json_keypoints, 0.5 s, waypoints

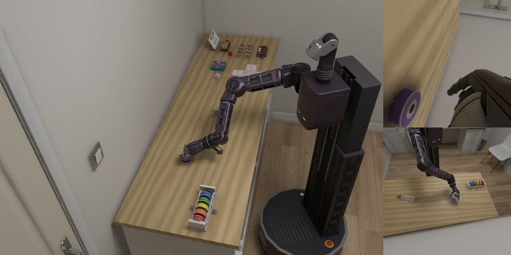R 648 -145 890, 50 -66 -56, 82 57 6, 49, tips 12 -3 105, 13 82 106, 6 36 62, -8 34 55, -18 33 50. Base. Camera 818 1215 2271, -11 -74 -67, -98 21 -7
{"arm": {"points": [588.8, -65.2, 957.0, 619.8, -164.5, 887.8, 676.8, -125.2, 891.7], "thumb": [12.4, -3.0, 104.8], "index": [13.1, 81.6, 105.6], "middle": [5.6, 36.3, 62.2], "ring": [-8.5, 34.3, 55.0], "little": [-18.1, 32.8, 49.9]}, "base": [0.0, 0.0, 0.000]}

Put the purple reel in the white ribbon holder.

{"arm": {"points": [576.5, -77.2, 940.1, 621.7, -172.4, 872.9, 671.3, -123.3, 873.0], "thumb": [12.4, -2.9, 104.8], "index": [13.6, 82.6, 105.6], "middle": [5.6, 36.3, 62.3], "ring": [-8.5, 34.2, 54.5], "little": [-17.9, 32.8, 49.7]}, "base": [0.0, 0.1, 0.000]}
